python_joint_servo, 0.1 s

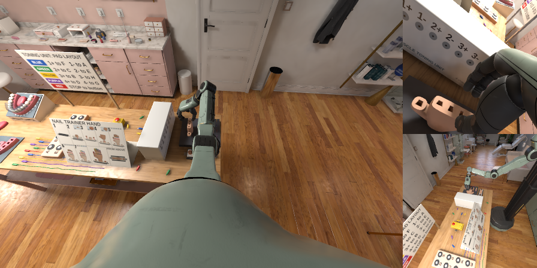R joints 9 45 56 37 -97 -81, 734 16 1003, 0 0 -100, 22 98 0, 45, tips 19 24 148, 30 89 150, 9 88 150, -14 49 80. Torso joints 752. Base. Head -6 55. Camera 102 -7 1722, 57 -6 -82, -10 -99 0
arm.servo_j([0.165, 0.785, 0.974, 0.650, -1.693, -1.413])
arm.gripper.move(0.045)
arm.move_thumb(0.019, 0.024, 0.148)
arm.move_index(0.030, 0.089, 0.150)
arm.move_middle(0.009, 0.088, 0.150)
arm.move_ring(-0.014, 0.049, 0.080)
torso.move(0.752)
base.move(0.000, 0.000, 0.000)
head.move(-0.104, 0.960)

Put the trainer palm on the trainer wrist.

arm.servo_j([0.173, 0.790, 0.992, 0.656, -1.737, -1.431])
arm.move_index(0.030, 0.088, 0.150)
head.move(-0.106, 0.959)
